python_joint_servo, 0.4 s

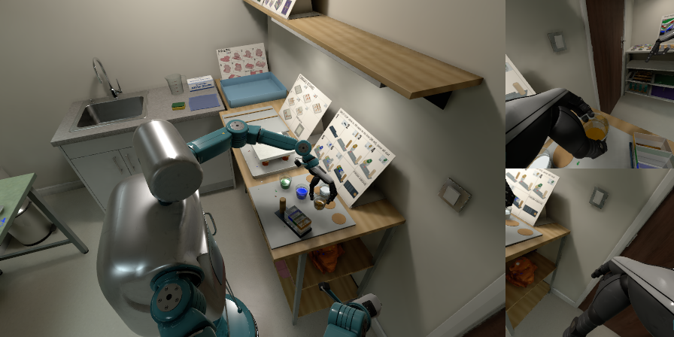R joints 105 73 -110 114 69 -42 55, 494 -292 1026, 0 28 -96, 100 2 0, 71, tips 15 -12 123, 16 105 124, 6 43 74. L joints 93 34 -101 65 133 -45 -13, 589 115 1025, -29 -43 -86, -82 57 -1, 47, tips 15 -15 124, 21 -77 126, 4 -77 125. Torso joints 354. Base. Camera 183 -503 1832, 16 73 -66, 96 -26 -6
right.servo_j([1.834, 1.274, -1.922, 1.997, 1.212, -0.738, 0.956])
right.gripper.move(0.071)
right.move_thumb(0.015, -0.012, 0.123)
right.move_index(0.016, 0.105, 0.124)
right.move_middle(0.006, 0.043, 0.074)
left.servo_j([1.628, 0.590, -1.765, 1.140, 2.315, -0.784, -0.222])
left.gripper.move(0.047)
left.move_thumb(0.015, -0.015, 0.124)
left.move_index(0.021, -0.077, 0.126)
left.move_middle(0.004, -0.077, 0.125)
torso.move(0.354)
base.move(0.000, 0.000, 0.000)

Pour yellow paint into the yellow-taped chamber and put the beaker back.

right.servo_j([1.835, 1.275, -1.922, 1.998, 1.214, -0.740, 0.955])
left.servo_j([1.504, 0.560, -1.732, 1.063, 2.308, -0.730, -0.279])
left.gripper.move(0.033)
left.move_thumb(0.016, -0.032, 0.122)
left.move_index(0.021, -0.066, 0.123)
left.move_middle(0.004, -0.071, 0.124)
